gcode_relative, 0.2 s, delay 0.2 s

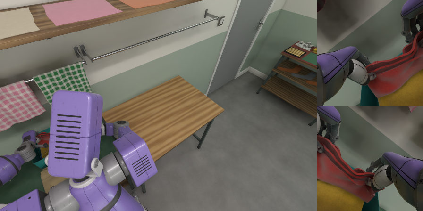R 610 62 164, 44 3 -90, 89 7 44, 1, tips 18 43 122, 27 59 126, 3 59 126, -13 53 122. L 609 217 164, 44 -1 -90, -90 3 -44, 1, tips 21 -42 122, 24 -59 126, 5 -57 126, -12 -52 122. Base. Camera -218 -102 1052, 53 -39 -75, -58 -81 2

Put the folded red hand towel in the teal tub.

T1 G91 G1 X-5.6 Y0.1 Z-10.6 A-0.6 B4.0 C-0.1 S0.0
T2 G91 G1 X-6.1 Y-0.3 Z-9.9 A0.6 B3.8 C0.1 S0.0
T2 M100 (ring) -0.1 1.3 0.3
